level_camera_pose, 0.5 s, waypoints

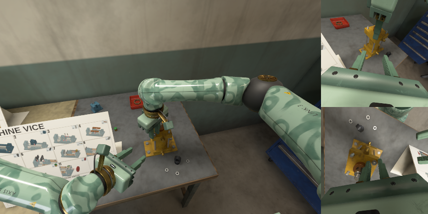R -25 456 326, -1 100 -1, -66 -2 -75, 21. L -86 447 228, 47 49 74, 84 0 -54, 48. Base. Head -13 44. Camera 620, 0 69 72, 100 0 0
R494614332499600499434498425021 L479612307547549574584500446048 B500500500 E500500

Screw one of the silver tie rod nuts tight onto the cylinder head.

R494614331501600498540498409021
